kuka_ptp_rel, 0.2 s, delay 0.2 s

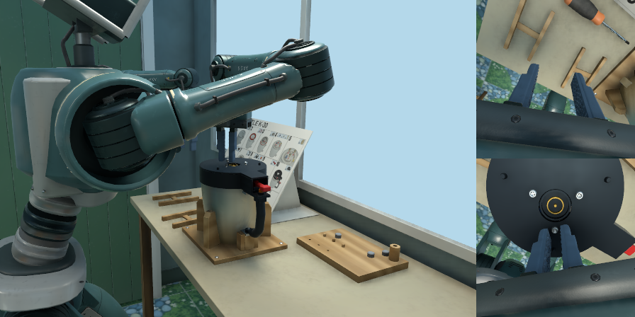R joints 108 14 -89 107 -72 90 48, 342 17 1008, 0 0 -100, 71 -70 0, 15. L joints 132 76 -122 122 -77 93 63, 355 334 981, -1 0 -100, 32 -95 -1, 44. Torso joints 340. Base. Camera -63 -829 1207, 45 87 -21, 89 -46 1

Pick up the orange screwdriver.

R: PTP_REL {A1 1.60, A2 6.76, A3 2.21, A4 2.92, A5 2.68, A6 3.24, A7 -2.69}
L: PTP_REL {A1 -5.02, A2 -3.45, A3 0.23, A4 -3.89, A5 -1.35, A6 -3.67, A7 -18.66}
